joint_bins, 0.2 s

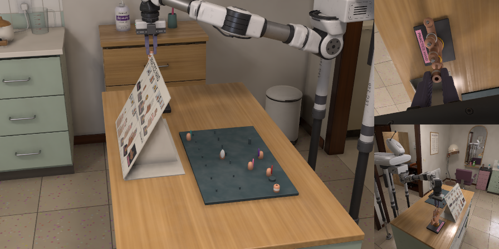R joints -1 106 90 56 -104 -99 44, 813 -302 239, 0 1 -100, -99 17 0, 16. Torso joints 668. Base. Camera 1308 1527 825, -30 -85 -43, -94 33 0

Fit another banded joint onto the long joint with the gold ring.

128 127 128 129 128 129 128 0 128 128 128 128
